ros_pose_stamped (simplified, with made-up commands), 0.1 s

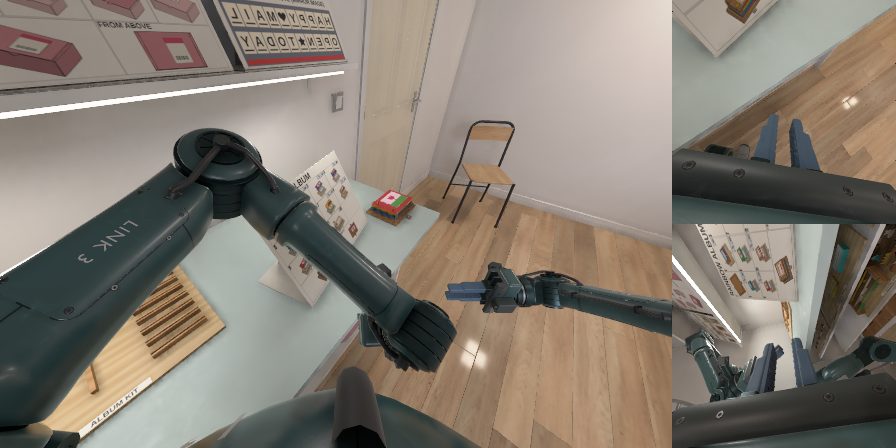R 442 -248 100, 1 99 -13, 3 -13 -99, 20. L 346 -69 113, 49 7 -87, 12 -99 -1, 16. Base. Head 4 39. Camera 115 6 557, 78 5 -63, 7 -100 0
right_pose: {position: {x: 0.4423, y: -0.2480, z: 0.1002}, orientation: {x: -0.752, y: -0.009, z: -0.012, w: 0.659}}
right_gripper: {position: 0.0204}
left_pose: {position: {x: 0.3456, y: -0.0692, z: 0.1127}, orientation: {x: -0.965, y: -0.058, z: -0.254, w: 0.022}}
left_gripper: {position: 0.0159}
base: {forward: 0.0000, left: 0.0000, turn_left: 0.000}
head: {pan: 0.068, tilt: 0.681}

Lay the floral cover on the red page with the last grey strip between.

right_pose: {position: {x: 0.4408, y: -0.2401, z: 0.1040}, orientation: {x: -0.748, y: -0.021, z: -0.018, w: 0.663}}
left_pose: {position: {x: 0.3471, y: -0.0600, z: 0.1157}, orientation: {x: -0.966, y: -0.054, z: -0.250, w: 0.021}}
head: {pan: 0.068, tilt: 0.678}
